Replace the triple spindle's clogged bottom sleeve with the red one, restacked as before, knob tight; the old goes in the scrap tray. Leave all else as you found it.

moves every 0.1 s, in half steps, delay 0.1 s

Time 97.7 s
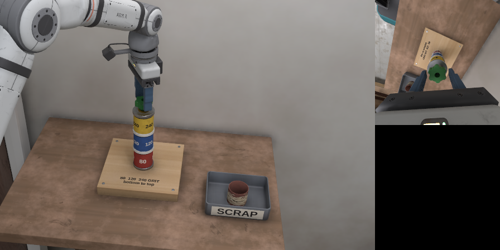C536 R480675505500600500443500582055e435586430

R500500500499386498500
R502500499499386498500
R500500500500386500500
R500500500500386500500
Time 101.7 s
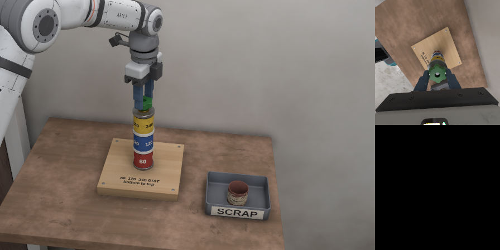C536 R480676505500600500563500578042e435586430

R500500500500614500500
R500500500500614500500
R500500500500612500500
R500500500500594500500
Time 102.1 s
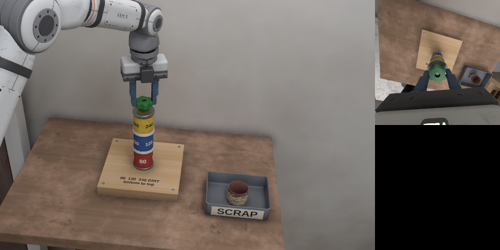C536 R480676505500600500600500505042e435586430

R500500500500572500513
R500498500500542500500
hold
hold
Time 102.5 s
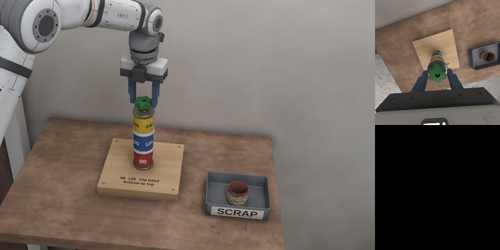C536 R480676506500600500596500470055e435586430

hold
hold
R499500498500450500500
R499500498500400500500
R500500500500382500500
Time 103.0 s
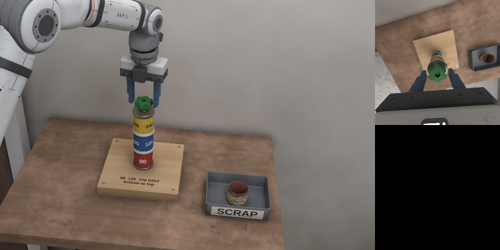C536 R480676505500600500600500495055e435586430

R500500500500382500500
R500500500500382500500
R500500500500380500500
R500500500500380500500
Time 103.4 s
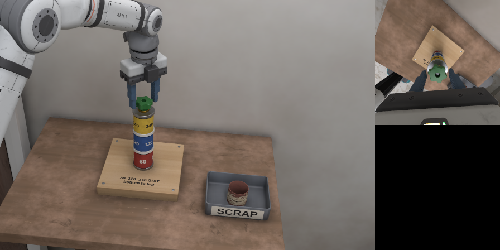C536 R480676505500600500567500574055e435586430

R500500500500380500500
R500498500500380500500
R500498500500382500500
R500500500500382500500
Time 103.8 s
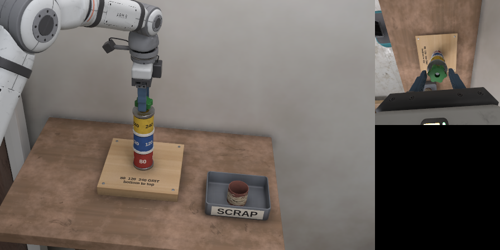C536 R480676506500600500473500596055e435586430

R500500500500380500500
R499500498500380500500
R499500498500382500500
R500500500500382500500
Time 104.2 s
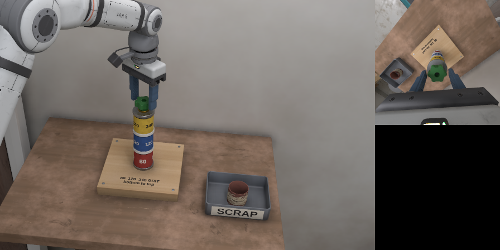C536 R480676505500600500413500550055e435586430

R502500499500380500500
R502500499500380500500
R500498500500380500500
R500498500500382500500
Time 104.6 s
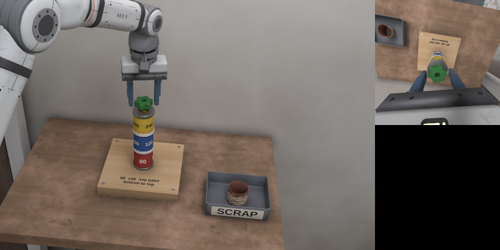C536 R480676505500600500407500464055e435586430

R500500500500382500500
R500500500500380500500
R500500500502382499500
R500500500502390499500
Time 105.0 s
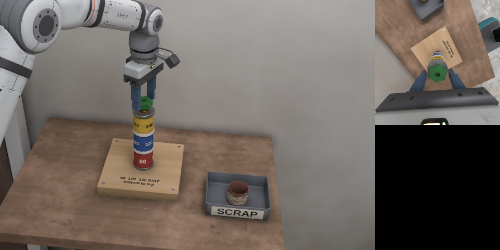C536 R480676506500600500469500405055e435586430

R499500498500404500478
R500500500500440500500
hold
hold
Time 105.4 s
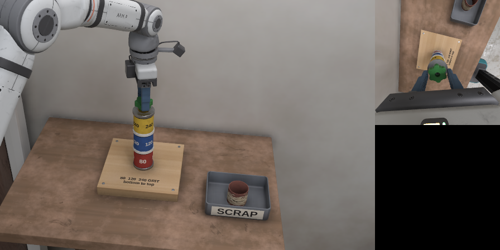C536 R480676505500600500526500403043e435586430

R500498500
hold
hold
R500498500500546500500
R500498500500592500500
